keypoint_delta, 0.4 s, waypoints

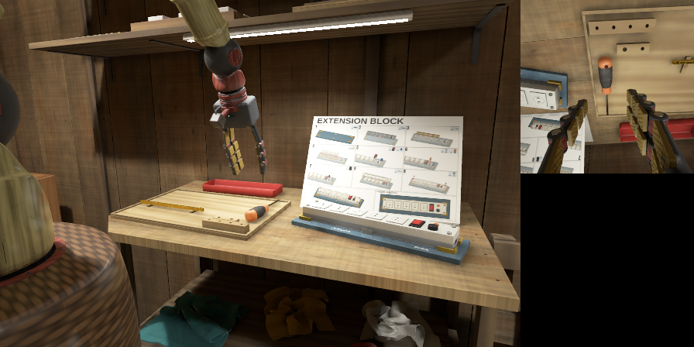R -32 170 885, 16 93 34, -90 0 43, 60. Base. Camera 1130, 0 21 98, 100 2 0

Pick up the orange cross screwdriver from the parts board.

R499548500 B500500500
